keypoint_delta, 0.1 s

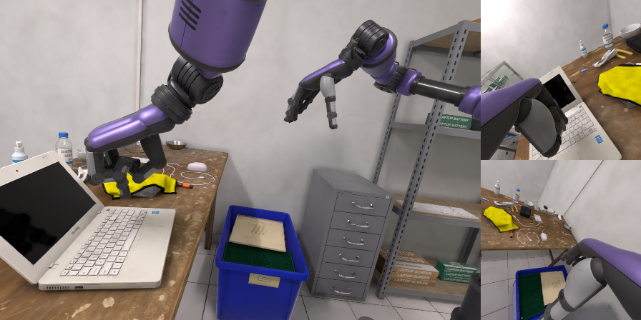R 284 17 952, 0 100 0, -70 0 72, 168, tips 26 -19 216, 37 182 218, 7 183 219, -22 184 213, -49 181 180. L -262 244 550, -4 100 8, 99 2 17, 0, tips 37 -77 140, 31 -81 217, 10 -77 130, -17 -70 116, -39 -68 104. Camera 350, 3 22 97, 99 -13 0

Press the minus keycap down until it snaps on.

R500500500500500500500501500 L499528507469500497470495497t500499500i499497501m500500500r500500500l500500500
